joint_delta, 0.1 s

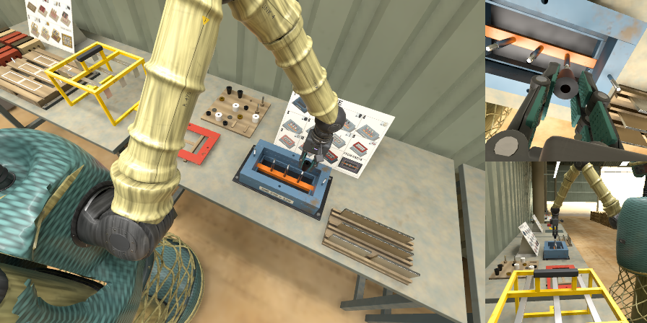R joints 147 9 -49 117 30 -38 -59, 481 -636 175, 0 0 -100, -22 -98 0, 27. Torso joints 650. Base. Camera -53 -472 863, 56 9 -82, 23 -97 5

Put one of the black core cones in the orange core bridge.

R500501501500500502500473
